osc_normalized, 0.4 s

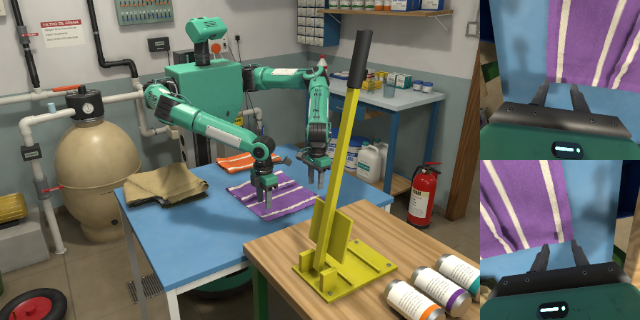R 755 -99 888, 0 0 -100, 100 -1 0, 45. L 741 142 886, 0 0 -100, -100 -1 0, 44. Base. Camera 1776 -706 1586, -81 41 -41, 47 88 -5

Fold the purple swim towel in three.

[-0.001, 0.002, -0.248, 0.000, 0.000, 0.000, 0.19, 0.019, 0.000, -0.245, 0.000, 0.000, 0.000, 0.20, 0.000, 0.000, 0.000]
